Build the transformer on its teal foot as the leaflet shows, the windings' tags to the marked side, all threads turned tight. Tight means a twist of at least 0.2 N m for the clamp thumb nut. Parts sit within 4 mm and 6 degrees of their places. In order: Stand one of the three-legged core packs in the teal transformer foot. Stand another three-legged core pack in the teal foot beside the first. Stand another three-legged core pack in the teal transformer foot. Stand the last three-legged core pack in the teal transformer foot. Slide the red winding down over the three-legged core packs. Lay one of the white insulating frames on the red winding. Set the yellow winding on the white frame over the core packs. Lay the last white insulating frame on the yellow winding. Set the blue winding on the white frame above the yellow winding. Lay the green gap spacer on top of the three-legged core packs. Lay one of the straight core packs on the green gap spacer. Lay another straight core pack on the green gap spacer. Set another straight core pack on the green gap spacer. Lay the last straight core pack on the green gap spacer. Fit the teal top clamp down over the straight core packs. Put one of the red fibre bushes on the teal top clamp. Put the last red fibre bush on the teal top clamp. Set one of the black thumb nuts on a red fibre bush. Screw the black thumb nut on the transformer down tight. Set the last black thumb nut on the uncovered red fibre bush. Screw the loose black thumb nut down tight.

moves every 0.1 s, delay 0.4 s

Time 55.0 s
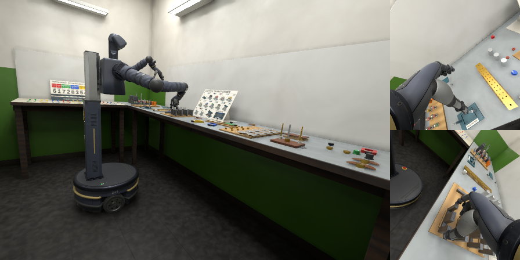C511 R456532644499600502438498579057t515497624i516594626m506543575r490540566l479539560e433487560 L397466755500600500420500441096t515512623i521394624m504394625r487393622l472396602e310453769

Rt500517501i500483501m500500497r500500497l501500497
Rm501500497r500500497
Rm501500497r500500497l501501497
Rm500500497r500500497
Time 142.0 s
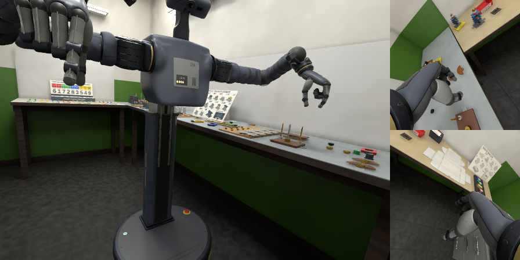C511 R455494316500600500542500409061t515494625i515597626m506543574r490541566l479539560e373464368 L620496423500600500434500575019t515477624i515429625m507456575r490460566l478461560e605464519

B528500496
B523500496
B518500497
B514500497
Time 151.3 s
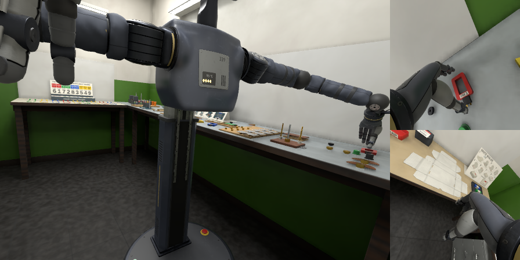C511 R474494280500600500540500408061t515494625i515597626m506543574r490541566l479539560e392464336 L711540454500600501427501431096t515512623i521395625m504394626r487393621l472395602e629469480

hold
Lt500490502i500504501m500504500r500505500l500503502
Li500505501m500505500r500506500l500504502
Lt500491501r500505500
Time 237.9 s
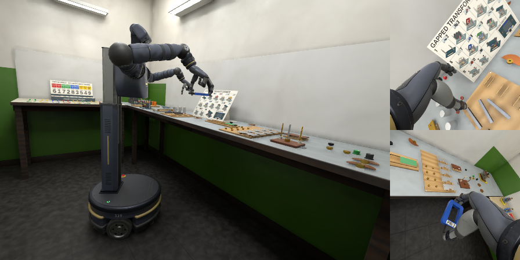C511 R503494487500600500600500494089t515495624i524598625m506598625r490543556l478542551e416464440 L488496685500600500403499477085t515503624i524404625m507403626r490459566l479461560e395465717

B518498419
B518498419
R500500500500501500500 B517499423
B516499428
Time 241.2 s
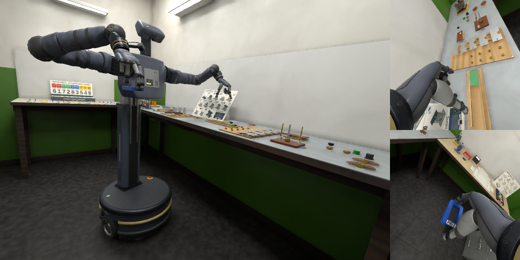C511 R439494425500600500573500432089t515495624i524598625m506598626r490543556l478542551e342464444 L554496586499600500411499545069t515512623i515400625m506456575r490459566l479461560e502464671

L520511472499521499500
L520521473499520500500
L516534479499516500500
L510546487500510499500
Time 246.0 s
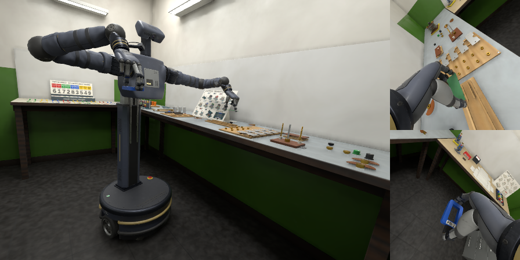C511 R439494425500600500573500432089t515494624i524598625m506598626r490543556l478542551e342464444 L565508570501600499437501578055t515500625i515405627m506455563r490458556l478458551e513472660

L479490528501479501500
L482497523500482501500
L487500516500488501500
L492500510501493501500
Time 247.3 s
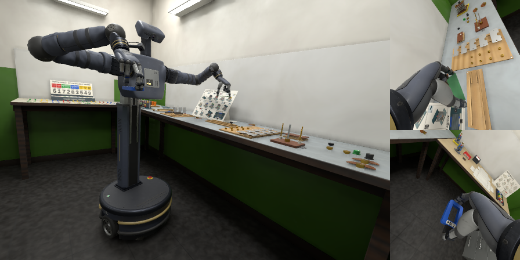C511 R439494425500600500573500432089t515494624i524598625m506598626r490543556l478542551e342464444 L552494586500600500411500545055t515500625i515405627m506455563r490458556l478458551e502464671

B464500494
B457500492
B451501492
Rt500522502 B446501491
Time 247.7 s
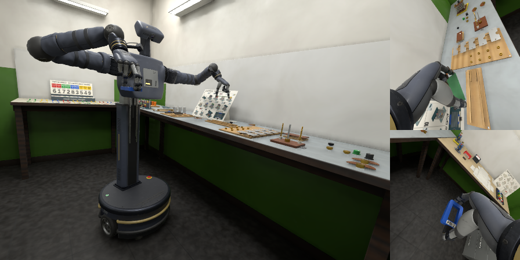C511 R434494428500600500573500432089t515494624i524598625m506598626r490543556l478542551e335464449 L548494589499600500411499545055t515500625i515405627m506455563r490458556l478458551e496464675

B440501492
B436500493
B432501492
B430501490
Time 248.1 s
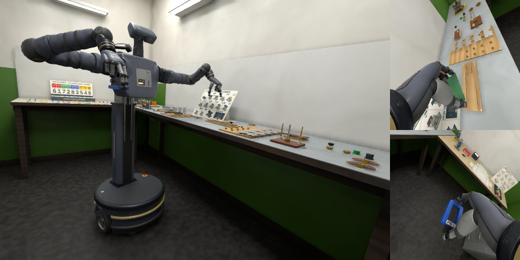C511 R415494438500600500571500430089t515494624i524598625m506598626r490543556l478542551e315464462 L533494597499600500412499547055t515500625i515405627m506455563r490458556l478458551e482464684

B428501490
B428501492
B428501491
B430501491
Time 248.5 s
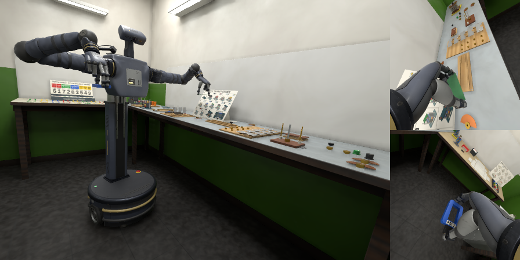C511 R389494455500600500569500428089t515494624i524598625m506598626r490543556l478542551e289464482 L511494610499600500413500550055t515500625i515405627m506455563r490458556l478458551e462464699

B432500492
B436500492
B440501491
B445501490
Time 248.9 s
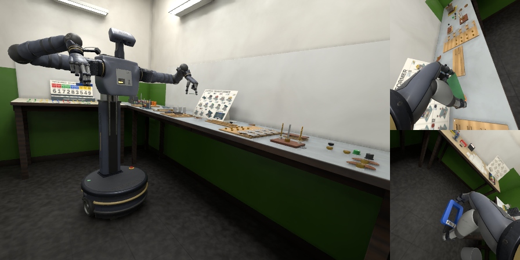C511 R360494473500600500567500426089t515494624i524598625m506598626r490543556l478542551e262464503 L487494625500600500415500552055t515500625i515405627m506455563r490458556l478458551e440464715

B450500494
Li501511501r500499500 B457500496
B464500495
B471500495
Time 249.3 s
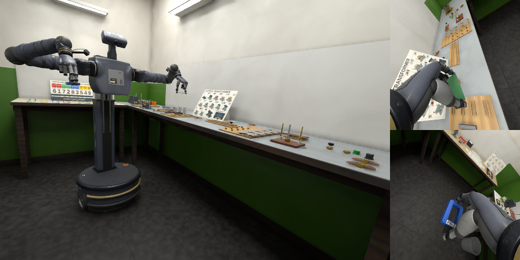C511 R332494492500600500565500424089t515494624i524598625m506598626r490543556l478542551e238464522 L464494640500600500416500555055t515500625i515405627m506455563r490458556l478458551e423464729

B479500497
B487500498
hold
B500500504
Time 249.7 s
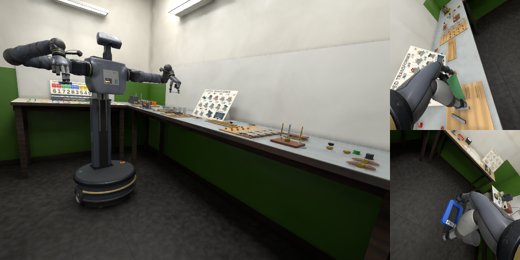C511 R319494503500600500564500423089t515494624i524598625m506598626r490543556l478542551e225464534 L452494649500600500417500556055t515500625i516406627m506455563r490457556l478458551e412464739

B501500510
B500500518
B500500525
R500498502 L499499503 B500500531
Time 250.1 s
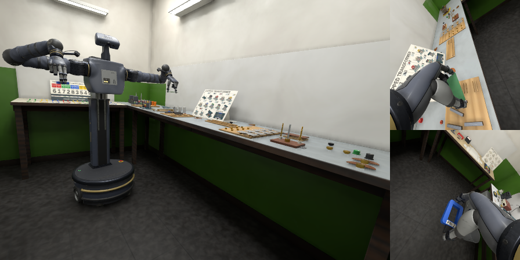C511 R316494505500600500564500423089t515494624i524598625m506598626r490543556l478542551e223464536 L449494651500600500417500556055t515500625i516406627m506455563r490457556l478458551e410464741

B500500537
B500500543
R501500500 B500500549
B500500554
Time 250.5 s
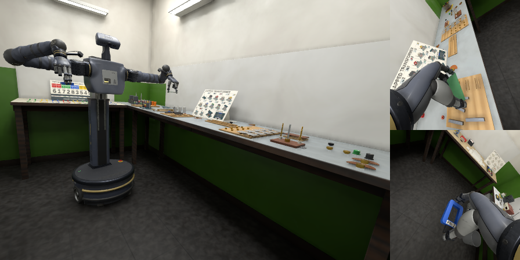C511 R325494506500600500568500427089t515494624i524598625m506598626r490543556l478542551e231464531 L449494659500600500414500551055t515500625i516406627m506455563r490457556l478458551e403464748

B500500559
L500500501 B500500564
L500500501 B500500569
B500500573
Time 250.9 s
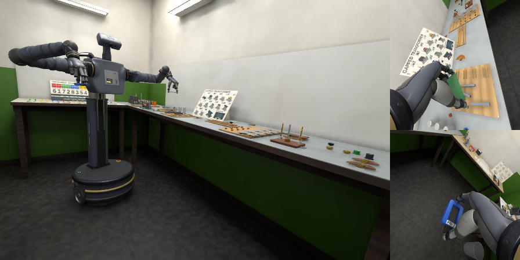C511 R345494511500600500577500437089t515494624i524598625m506598626r490543556l478542551e249464523 L447494679500600500408500539055t515500625i516406627m506455563r490457556l478458551e389464762

B500500576
R500499501 L499500501 B500500579
B500500581
B500500583
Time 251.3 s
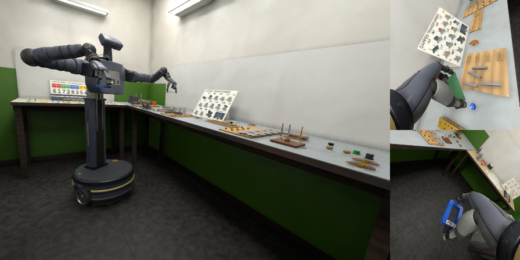C511 R372494523500600500588500453089t515494624i524598625m506598626r490543556l478542551e277464515 L440494708500600500402500520055t515500625i516406627m506455563r490457556l478458551e365464778

B500500585
B500500586
B500500587
B500500586
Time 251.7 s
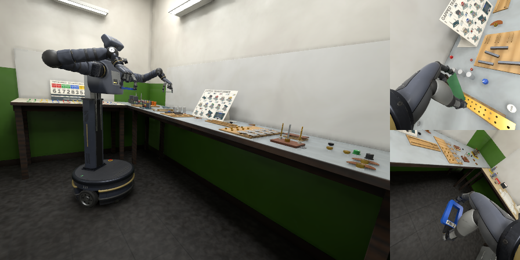C511 R404494547500600500598500478089t515494624i524598625m506598626r490543556l478542551e311464514 L420494744500600500400500494055t515500625i516406627m506455563r490457556l478458551e333464791

B500500585
B500500584
B500500582
B500500580
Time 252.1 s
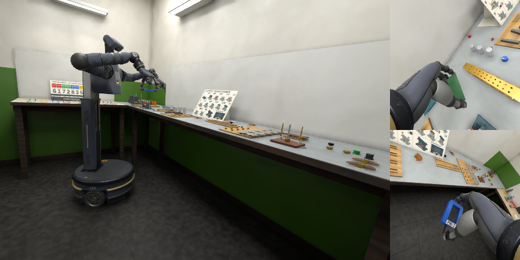C511 R426494573500600500600500501089t515494624i524598625m506598626r490543556l478542551e347464522 L397494769500600500404500471055t515500625i516406627m506455563r490457556l478458551e297464795

B500500577
Lt501490500i499510501 B500500573
B500500569
B500500564
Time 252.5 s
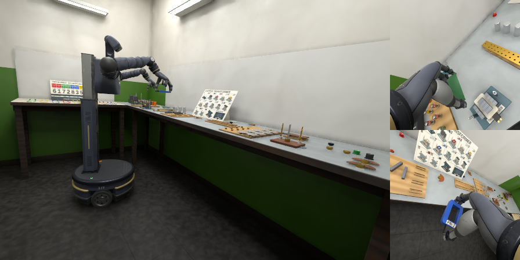C511 R442494607500600500597500525089t515494624i524598625m506598626r490543556l478542551e377464538 L366494789500600499414500449055t515500625i516406627m506455563r490457556l478458551e263464790

B500500560
R500500499 B500500555
L501500500 B500500550
B500500543
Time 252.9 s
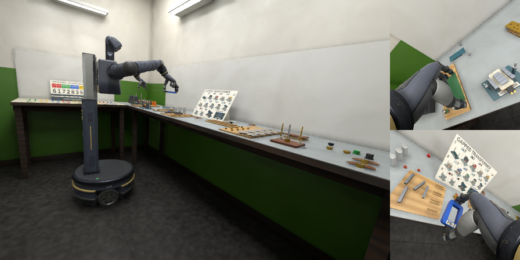C511 R449494639500600500589500545089t515494624i524598625m506598626r490543556l478542551e400464557 L335494800500600499427500431055t516501625i515406627m506455563r490457556l478458551e235464780

B500500537
B500500531
R500499499 B500500525
B500500518
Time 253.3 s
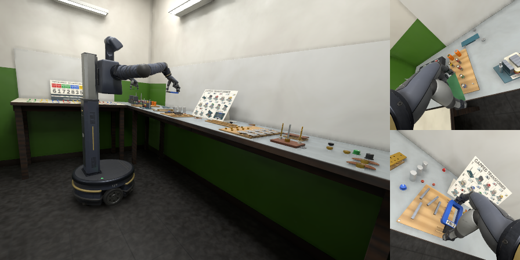C511 R449494665500600500580500560089t515494624i524598625m506598626r490543556l478542551e414464573 L309494805500600500440500420055t516501625i514406627m506455563r490457556l478458551e217464769

R500499498 L501499499 B500500511
hold
hold
R500500500 Lt499489501i501510502
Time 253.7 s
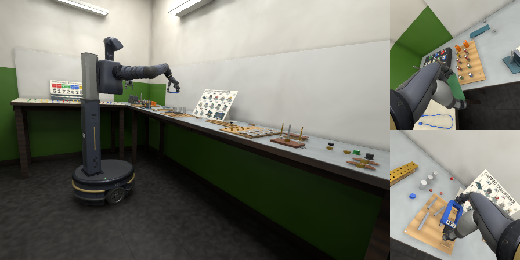C511 R448494677500600500575500566089t515494624i524598625m506598626r490543556l478542551e419464582 L298494805500600500447500415055t516501625i514406627m506455563r490457556l478458551e209464762

hold
Lt499488501i501512501
hold
L500500500
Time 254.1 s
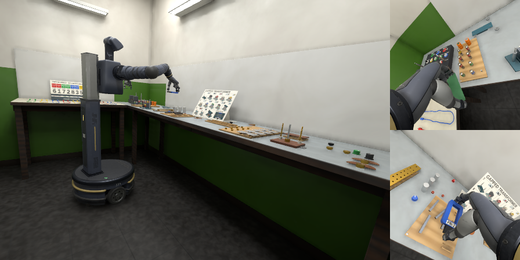C511 R448494677500600500574500567089t515494624i524598625m506598626r490543556l478542551e420464582 L297494805500600500447500415055t516500625i515406627m506455563r490457556l478458551e208464762

hold
hold
R495499505
R489499512
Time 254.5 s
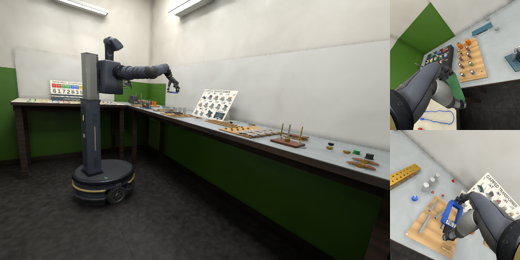C511 R448494677500600500575500567089t515494624i524598625m506598626r490543556l478542551e420464582 L297494805500600500447500415055t515501625i515407627m506455563r490457556l478458551e208464762

R478500523
R469500534t502522502i499486502m499490500
R461499543500499500500
R457499548
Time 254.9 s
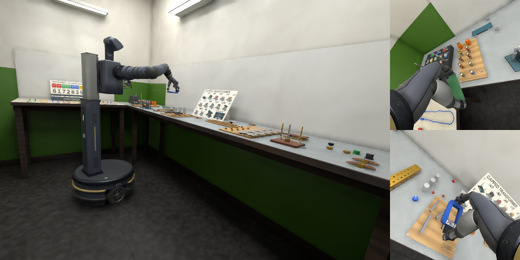C511 R445494679500600500575500567089t515494624i524598625m506598626r490543556l478542551e421465584 L297494805500600500447500415055t515501625i515407627m506455563r490457556l478458551e208464762

R455500549e521508570
R455500549500499499500e515504572
R454499549 Lt501488501
R454499549t500523502
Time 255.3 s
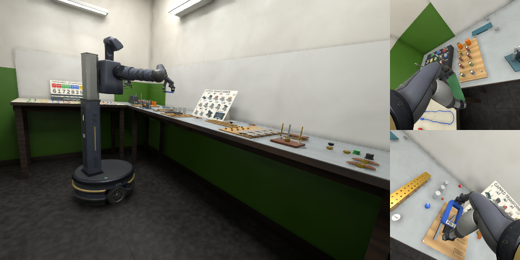C511 R428494699500600500574500567089t516494624i523598625m506598626r490543556l478542551e431470605 L297494805500600500447500415055t515501625i515407627m506455563r490457556l478458551e208464762

R454499549e494491573
R454500549501499500500e489477566
R454499549e483469561
R454499549e477470559
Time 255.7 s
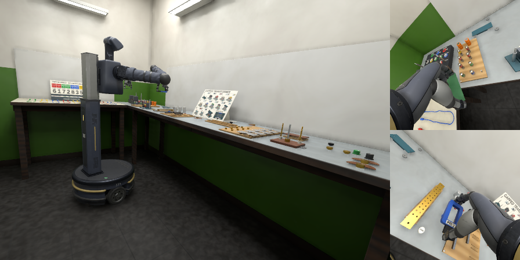C511 R411494718501600500574499568089t516494624i523598625m506598626r490543556l478542551e435471637 L297494805500600500447500415055t515501625i515407627m506455563r490457556l478458551e208464762

R455499549501499500500t499523502m500490500e471480558
R455500548
R455500548e462492553
R455504548500499500500e459486547
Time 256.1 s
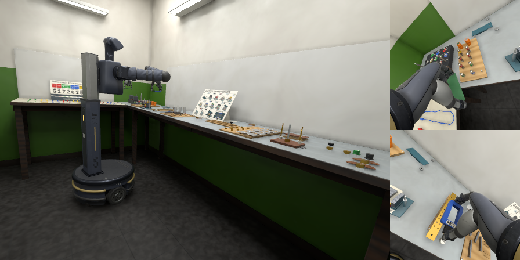C511 R392494740501600501573499568089t516494624i523598625m506598626r490543556l478542551e429460665 L297494805500600500447500415055t515501625i515407627m506455563r490457556l478458551e208465762

R458513545501499500500e458491541
R463525539501499500500
R475536528
R487542516
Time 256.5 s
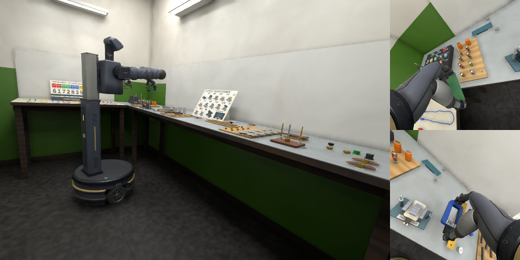C511 R373494761501600500572499569089t515494624i523598625m506598626r490543556l478542551e413455688 L297494805500600500447500415055t515501625i515407627m506455563r490457556l478458551e208464762

R495535505
R499522500
R500510499e501510500
Re501508499
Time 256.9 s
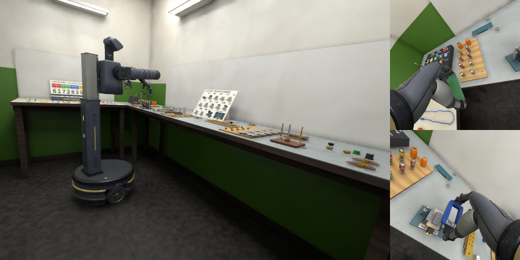C511 R361508774502600501572498569089t515494624i523598625m506598626r490543556l478542551e400461699 L297494805500600500447500415055t515501625i515407627m506455563r490457556l478458551e208465762

hold
hold
hold
hold
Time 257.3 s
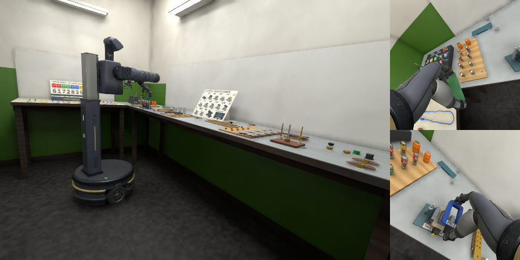C511 R361514774502600501572498570089t515494624i523598625m506598626r490543556l478542551e400466699 L297494805500600500447500415055t515501625i515407627m506455563r490457556l478458551e208465762

hold
R500505501
R501512501501500499500
R500521500
R500527500 Lt502488501
R500524500
